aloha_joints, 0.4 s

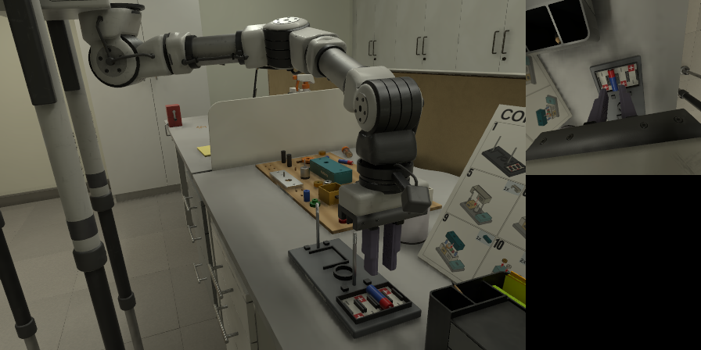R joints 20 93 105 80 84 76 -9, 549 -504 83, 0 0 -100, -100 0 0, 20. Torso joints 651. Base. Camera 263 -887 382, 28 90 -32, 94 -32 -7
[0.344, 1.623, 1.831, 1.397, 1.469, 1.325, -0.154, 0.18, 0.651, 0.000, 0.000, 0.000]

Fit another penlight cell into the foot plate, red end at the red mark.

[0.150, 1.722, 1.762, 1.569, 1.417, 1.382, -0.017, 0.55, 0.651, 0.000, 0.000, 0.000]
